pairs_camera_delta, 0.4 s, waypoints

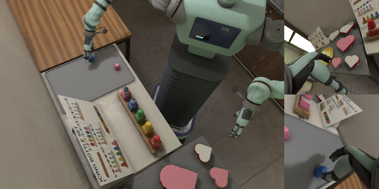R -302 -234 1281, -7 43 90, -31 84 -43, 46, tips 13 10 105, 18 68 105, 3 68 105. L 400 134 958, -7 44 90, 31 -85 43, 81, tips 13 10 103, 18 -89 104, 3 -90 105. Base. Camera 1137, 7 -44 -90

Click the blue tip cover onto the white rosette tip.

R: position x=-4 y=-3 z=+10 rotation rx=+0.1 ry=+0.1 rz=+0.0 grip=+1 thumb thumb_x=+0 thumb_y=+0 thumb_z=+0 index index_x=+0 index_y=+1 index_z=+0 middle middle_x=+0 middle_y=+0 middle_z=+0 | L: position x=-1 y=+1 z=+0 rotation rx=+0.1 ry=+0.1 rz=+0.0 | base forward=+0 left=+0 turn_left=+0.0
